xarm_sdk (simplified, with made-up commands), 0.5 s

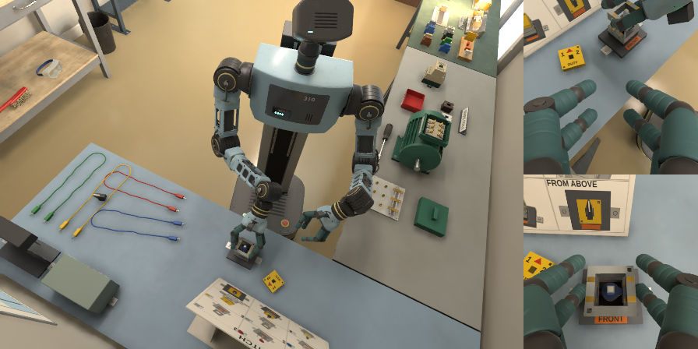R 534 -75 89, 69 -20 -69, -27 -96 1, 52, tips 19 -34 131, 19 34 131, -19 34 131, -19 -34 131. L 453 121 140, 33 -58 -75, -87 -49 0, 30, tips 19 23 131, 19 -23 131, -19 -23 131, -19 23 131. Base. Camera 869 -59 1119, -53 -1 -85, -17 98 10
right.set_servo_cartesian([534.2, -74.7, 88.6, 179.3, -46.0, -15.2])
right.set_gripper_position(395)
right.move_thumb(18.6, -34.0, 131.2)
right.move_index(18.6, 34.0, 131.3)
right.move_middle(-18.6, 34.1, 130.9)
right.move_ring(-18.6, -34.5, 131.4)
left.set_servo_cartesian([452.9, 120.9, 140.3, -179.8, -41.8, -60.8])
left.set_gripper_position(228)
left.move_thumb(18.6, 23.3, 131.3)
left.move_index(18.6, -22.8, 130.9)
left.move_middle(-18.6, -23.3, 131.3)
left.move_ring(-18.6, 22.8, 131.2)
base.move(0.0, 0.0, 0.0)

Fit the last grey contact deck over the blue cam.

right.set_servo_cartesian([534.2, -74.6, 68.5, 179.4, -46.1, -15.2])
right.set_gripper_position(396)
right.move_thumb(18.6, -34.1, 130.9)
right.move_index(18.6, 34.0, 130.9)
right.move_middle(-18.6, 28.8, 130.2)
right.move_ring(-18.6, -28.6, 131.0)
left.set_servo_cartesian([452.7, 121.1, 140.3, -179.7, -41.7, -60.8])
left.set_gripper_position(229)
left.move_index(18.6, -23.1, 131.7)
left.move_middle(-18.6, -23.1, 130.6)
left.move_ring(-18.6, 23.2, 131.3)
